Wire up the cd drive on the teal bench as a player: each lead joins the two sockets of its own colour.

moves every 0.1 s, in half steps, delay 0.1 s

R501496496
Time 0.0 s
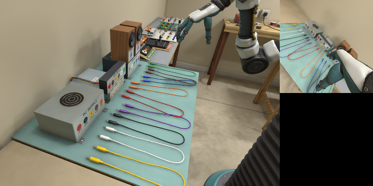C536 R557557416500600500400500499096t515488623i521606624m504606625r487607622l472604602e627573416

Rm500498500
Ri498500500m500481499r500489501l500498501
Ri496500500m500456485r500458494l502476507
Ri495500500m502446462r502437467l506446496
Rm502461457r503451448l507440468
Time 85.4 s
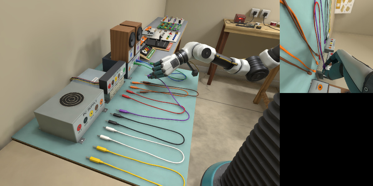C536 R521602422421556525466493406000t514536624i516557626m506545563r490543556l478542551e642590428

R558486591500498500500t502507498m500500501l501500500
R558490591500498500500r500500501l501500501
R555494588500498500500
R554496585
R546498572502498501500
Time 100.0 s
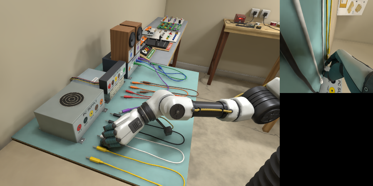C536 R479616338420556522469493405005t513532625i515561625m506543574r490540566l479539560e603585352

Rt502506499i500496500
Rt502504500i500495500
Rt503506498i501495498m500500499r500500499l500500499
Rt503512496i502489496m500500497r500500497l500500497
Rt504517494i503485494l501500497
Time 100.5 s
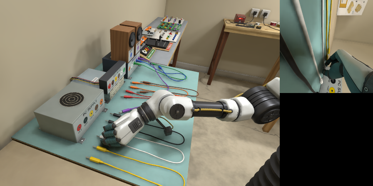C536 R479616338420556522469493405000t513535625i516558626m506543574r490540566l479539560e603585352

Rt503516494m500500497r500500497
R503500499500500500500t503516495i503484494m500500497r500500497l501501498
Rm500500497r500500497l501500498
Rm500500497r500500497l500500498
Rm500500497r500500497l500500498
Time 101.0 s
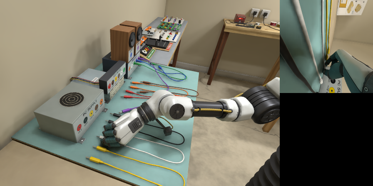C536 R479615338420555522469493405000t514537624i517558626m506544569r491540561l479540555e603584352

R503500499
R504490499m500500497r500501498l500501498
R505478497
R512458496t502513496i501486495m500500497r499501498l500501498
R520446492t502508498i500491497m500501498
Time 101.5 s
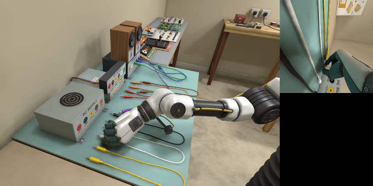C536 R479613338420556522469493405000t514537624i517558626m506544565r491540558l479541552e603585352

R531444489t502507498i500493498r499501499l500501499
R536446487m500501500r500502500l500501500
R534458488
R524468491m500500501l500500501
R513482494
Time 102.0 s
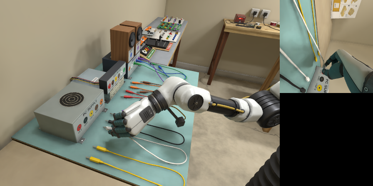C536 R487601335420556522469493405000t514536625i516558626m506545563r490542557l478542551e609588352

hold
hold
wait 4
R501496498t500507497i501492497
hold
hold
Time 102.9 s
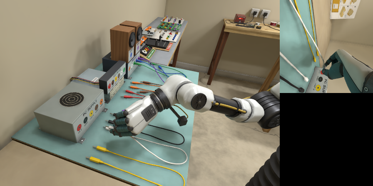C536 R488600335420556522469493405000t514536625i516558626m506545564r490542557l478542552e609588351

hold
B500500501
B500500511
B500500527
B499501537
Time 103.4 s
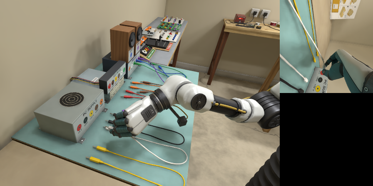C536 R487600333420556521470493405000t514536624i516557625m506545564r490542557l478542552e609588350

B499501535
B499500520
hold
hold
hold
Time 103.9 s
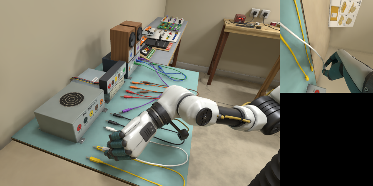C536 R486600316418556514479493403000t514536624i516557625m506545564r490542557l478542552e606588345

hold
hold
hold
hold
R511506497500504500500
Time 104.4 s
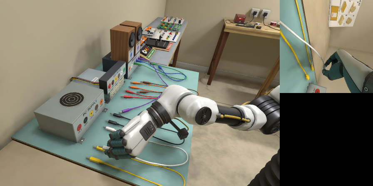C536 R486600317418556514479493403000t514536624i516557625m506545564r490542557l478542552e606588345

R521518494500510500500
R529530489500516500500
R532534487500522500500
R532536487500524500500
R527536490502522501500
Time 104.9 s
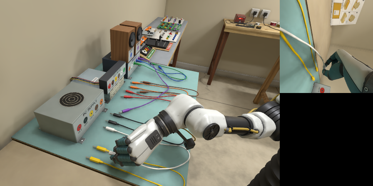C536 R491606316420556522469493405000t514536624i516557625m506545564r490542557l478542552e613591340

R511532497502518501500
R494528504499512502500
R480520508499506502500
R477512511
R485502508t502509498i501494498
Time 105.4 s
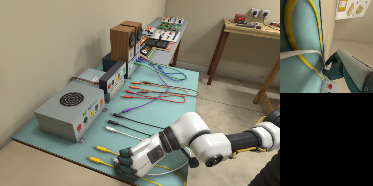C536 R492615316424556533456493411000t514536624i516557625m506545564r490542557l478542552e616592336

R495500503
Ri501493498
R502498501t502511497i502491497
Rt502513496i502489496m500500499l501500499
Rt502514496i502488496r500501499
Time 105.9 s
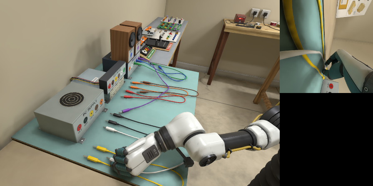C536 R490615317424556533456492411000t514536624i516558625m506545564r490542557l478542552e614591336

Rt502515495i502486495l500500499
Rt502517494i502485494
Rt502514495i502487495m500500501r500500501l500500501
Rt502505498i501495498m500500502l500500503
Rt501496500i500503500m500500506r500499505l501498506
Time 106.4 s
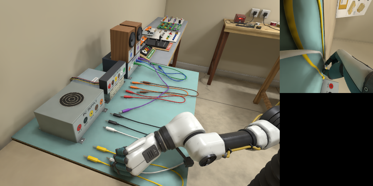C536 R490615317424556533456492411000t514537624i516558625m506545564r490543556l478542551e614591336

Rt501494500i499505500m500499509r500498506l501498506
Rt501493500i499506500l501498505
Rt501494500m500499504
Rt502495500i500503500m500500502r500500502
Rt502496501l500500501
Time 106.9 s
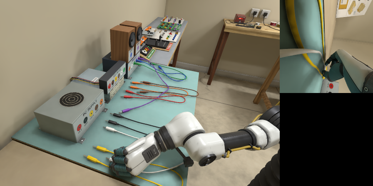C536 R490615317424556533456493411007t514531624i515563625m506544573r490541563l479539559e614591337

Rt502500500i500501500r500499502
Rt502508499i501494499m500500498r500499500l500500499
R503490499t503514497i502488497m500500497r500500497l501500497
R503478499t503515496i502486496m500500497
R498462506t500494502i498504502m500500502r500500502l500500501
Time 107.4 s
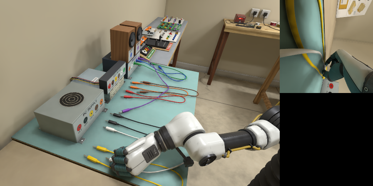C536 R490615317424556533456493411001t515536623i516559624m507544572r490540564l479539558e614591336

R497452516500498500500t499492502i498506502m500500502r500499503
R492452537500494500500t500491502i499506502m500500502r500500502
R489464559500488500500t500497500i500502500r500500501l500500501
R483470577500486500500
R482472587501484498500t500502499i500499499
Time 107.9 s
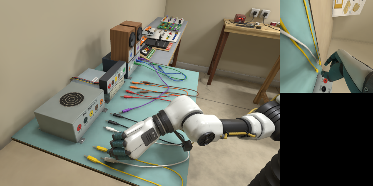C536 R488606325423556530460493409010t515529625i515564626m507544574r490540565l479539559e611591344

R483474583503488499500t500501500
R484476573502492501500
R488480555
R491484539
R496490524
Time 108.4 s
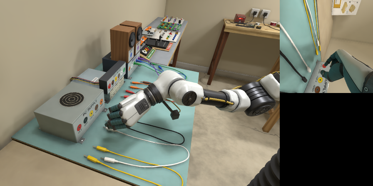C536 R483601344420556523468494405008t515530624i515563625m507544574r490540566l479539560e605587365

hold
R502496501
R503496499
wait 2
R502508501
R504520501498500499500
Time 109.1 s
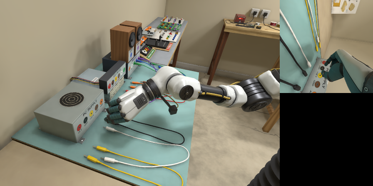C536 R482600347420556523468494405008t515530624i515563625m507544574r490540566l479539560e604586367

R504538499
R504546499
R504550499
R504544501499500502500
R504534501
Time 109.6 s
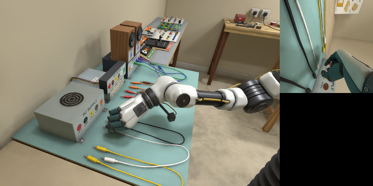C536 R482610348421556523468493405008t515530624i515563625m507544574r490540566l479539560e606587367

R503522499
R503508499
hold
Rt502500500
Rt503500500
